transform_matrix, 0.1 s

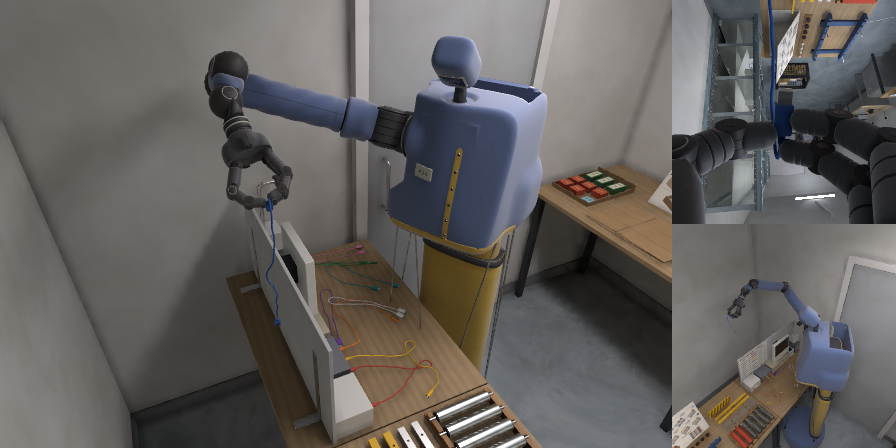R 789 -89 845, 29 73 -62, -88 46 12, 6, tips 0 -18 160, 15 15 159, -15 7 161. Base. Camera 1395 586 1389, -64 -52 -56, -62 79 -3
matrix: -0.367 -0.882 0.295 0.789 -0.510 0.456 0.730 -0.089 -0.778 0.117 -0.617 0.845; gripper: 0.006; thumb: 0.000 -0.018 0.160; index: 0.015 0.015 0.159; middle: -0.015 0.007 0.161
base: 0.000 0.000 0.000

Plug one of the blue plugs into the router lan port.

matrix: -0.338 -0.887 0.315 0.799 -0.457 0.447 0.769 -0.068 -0.823 0.116 -0.557 0.904; gripper: 0.000; thumb: 0.000 -0.001 0.150; index: 0.015 0.003 0.154; middle: -0.015 -0.007 0.153
